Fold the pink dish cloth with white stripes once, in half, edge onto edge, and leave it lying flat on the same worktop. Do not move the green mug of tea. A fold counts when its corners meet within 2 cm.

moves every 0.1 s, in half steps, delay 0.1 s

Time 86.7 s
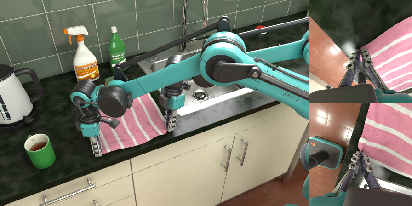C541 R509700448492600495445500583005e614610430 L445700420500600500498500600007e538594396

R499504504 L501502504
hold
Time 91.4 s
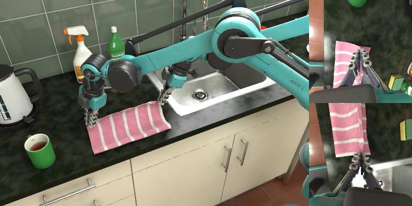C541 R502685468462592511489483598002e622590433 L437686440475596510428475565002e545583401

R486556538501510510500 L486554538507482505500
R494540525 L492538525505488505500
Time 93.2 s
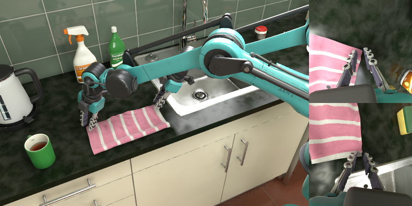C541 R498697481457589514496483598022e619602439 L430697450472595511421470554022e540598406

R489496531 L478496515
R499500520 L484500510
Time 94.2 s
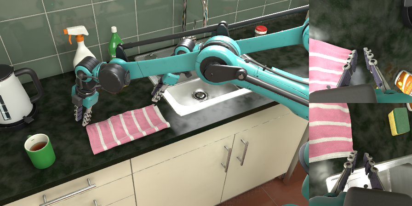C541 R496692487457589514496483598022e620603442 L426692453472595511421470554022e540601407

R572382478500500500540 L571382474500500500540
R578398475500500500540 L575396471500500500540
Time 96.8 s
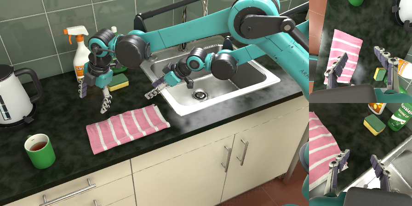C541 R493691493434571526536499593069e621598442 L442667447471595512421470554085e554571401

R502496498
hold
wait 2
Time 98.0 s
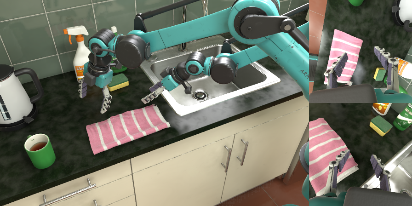C541 R490690483433571523538506592069e620597438 L442667447471595512421470554085e554571401

R492490456
hold
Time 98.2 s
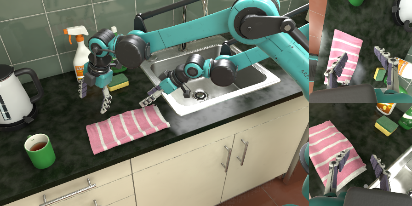C541 R488690476433571521539510592069e620596436 L442667447471595512421470554085e554571401

R499494490498500502500
hold
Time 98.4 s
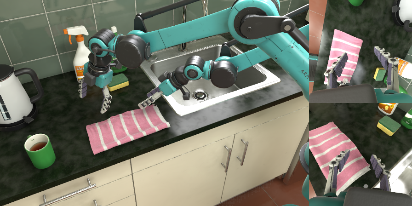C541 R487689474432571521539511591069e619596435 L442667447471595512421470554085e554571402

R502496498
hold
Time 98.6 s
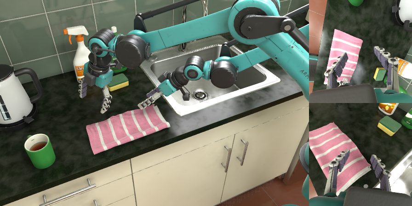C541 R487689474432570520539512591069e619596435 L442667447471595512421470554085e554571402

hold
R511486496500500500503
R521474493500500500511
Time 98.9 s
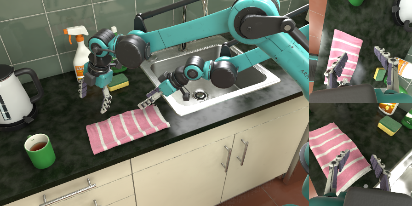C541 R487689474432570520539512591069e619596435 L442667447471595512421470554085e554571401

R542450488
R559428482500500500510
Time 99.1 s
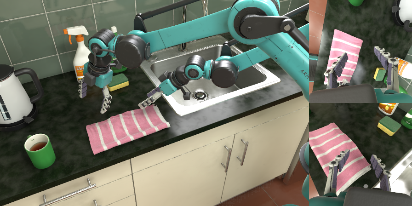C541 R488688473432570520539512591075e620594434 L442667447471595512421470554085e554571401

R572412480
R576408479
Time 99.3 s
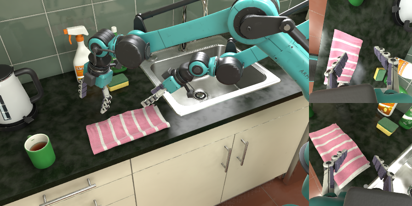C541 R492683472432570520539512591085e623587434 L442667447471595512421470554085e554571401

R572414480
R563424483
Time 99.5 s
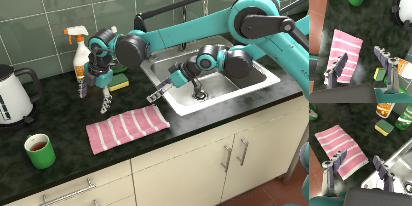C541 R498676470432570520539512591085e628579432 L442667447471595512421470554085e554571401

R548440487
R534458491
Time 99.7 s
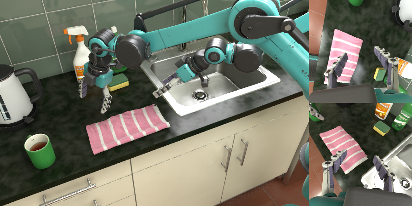C541 R504669469432570520539512591085e632571431 L442667447471595512421470554085e554571401

R519476495
hold
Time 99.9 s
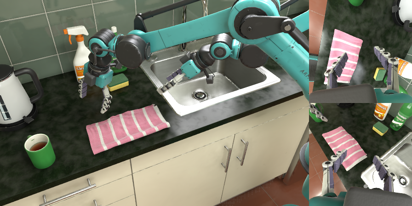C541 R507665468432571520539512591085e636568430 L442667447471595512421470554085e554571402

hold
R502496498
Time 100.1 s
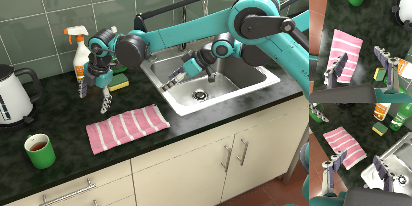C541 R508664468432571520539512591085e636567430 L442667447471595512421470554085e553572401

hold
hold
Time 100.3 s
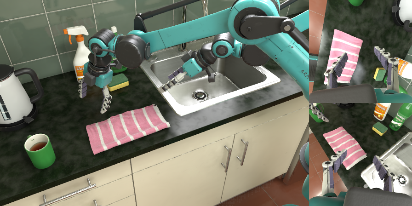C541 R508664468432571520539512591085e636567430 L442667447471595512421470554085e554572402

hold
hold
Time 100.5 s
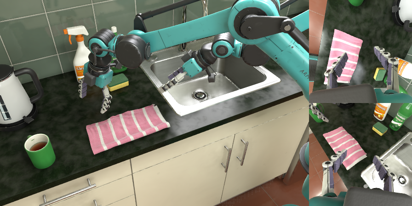C541 R508664468432571520539512591085e636566430 L442667447471595512421470554085e554571401

hold
hold
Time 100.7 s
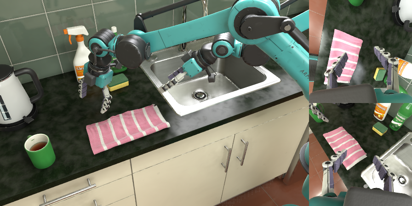C541 R508664468432571520539512591085e636566430 L442667447471595512421470554085e554571401

hold
hold
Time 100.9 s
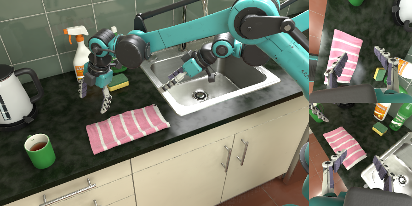C541 R508664468432571520539512591085e636567430 L442667447471595512421470554085e554571401

done
